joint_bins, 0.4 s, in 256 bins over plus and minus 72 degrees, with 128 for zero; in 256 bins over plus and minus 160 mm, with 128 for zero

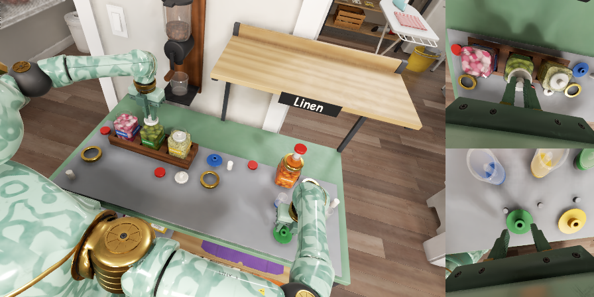R joints 87 96 -89 94 117 -91 20, 369 -594 62, 0 0 -100, 9 -100 0, 45. L joints 111 -2 -95 55 137 -110 90, 578 -25 187, 0 -1 -100, -4 -100 1, 16. Torso joints 257. Base. Camera -9 -401 802, 65 10 -75, 27 -96 11

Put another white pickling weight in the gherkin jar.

127 127 127 127 127 132 127 104 127 128 128 129 127 129 128 0 128 128 128 128
